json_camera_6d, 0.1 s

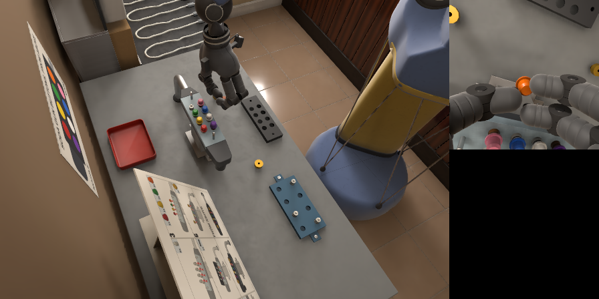R -7 -135 813, 6 61 79, 70 54 -47, 2, tips 0 -14 159, 15 14 161, -15 7 158. Base. Camera 769, 6 -50 -86
{"arm": {"position": [-0.007, -0.135, 0.813], "rotation": [0.716, -0.577, 0.394, 0.696, 0.542, -0.471], "gripper": 0.002, "thumb": [0.000, -0.014, 0.159], "index": [0.015, 0.014, 0.161], "middle": [-0.015, 0.007, 0.158]}, "base": [0.000, 0.000, 0.000]}

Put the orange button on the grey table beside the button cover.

{"arm": {"position": [0.015, -0.115, 0.862], "rotation": [0.715, -0.580, 0.389, 0.696, 0.540, -0.473], "gripper": 0.000, "thumb": [0.000, -0.009, 0.156], "index": [0.015, 0.008, 0.158], "middle": [-0.015, 0.007, 0.158]}, "base": [0.000, 0.000, 0.000]}
